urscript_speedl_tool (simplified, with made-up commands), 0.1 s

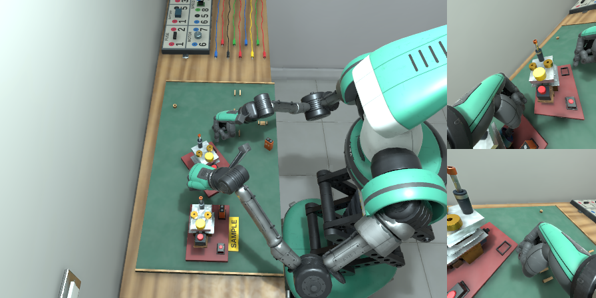R -24 1112 806, -28 90 -32, -79 -3 61, 0, tips 21 44 80, 18 48 125, 7 44 74, -10 40 66, -22 39 60. L -61 1050 602, 1 98 18, 88 7 -47, 0, tips 21 -44 80, 17 -48 124, 6 -44 75, -10 -40 66, -22 -38 60. Base. Camera 1157, 0 82 57, 100 0 0

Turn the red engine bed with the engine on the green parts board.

right: speedl(in_tool([0.000, 0.000, 0.000, 0.00, 0.00, 0.00]), a=5)
right: rq_move(255)
right: set_thumb([0.000, 0.000, 0.000])
right: set_index([0.000, 0.000, 0.000])
right: set_middle([0.000, 0.000, 0.000])
right: set_ring([0.000, 0.000, 0.000])
right: set_little([0.000, 0.000, 0.000])
left: speedl(in_tool([-0.032, -0.020, 0.122, -0.10, -0.29, 0.54]), a=5)
left: rq_move(255)
left: set_thumb([0.000, 0.000, 0.000])
left: set_index([0.000, 0.000, 0.000])
left: set_middle([0.000, 0.000, 0.000])
left: set_ring([0.000, 0.000, 0.000])
left: set_little([0.000, 0.000, 0.000])
set_base([0.000, 0.000, 0.00])
